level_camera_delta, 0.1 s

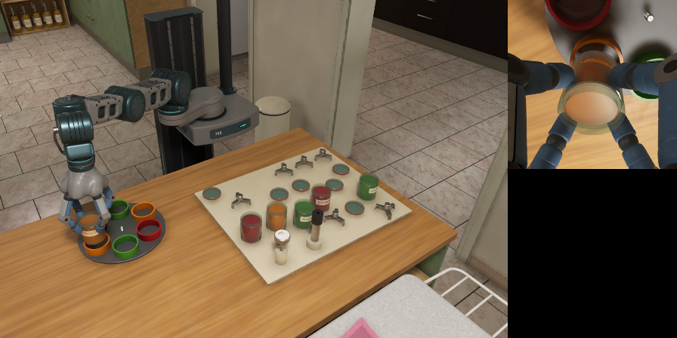R -417 746 805, -4 99 -14, 80 -5 -59, 51, tips 0 -35 156, 35 0 156, 0 35 156, -35 0 156. Base. Camera 847, 0 58 81, 100 0 0

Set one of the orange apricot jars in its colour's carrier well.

R500513501500500500485t500520492i468499485m500469485r532499485 B500500500
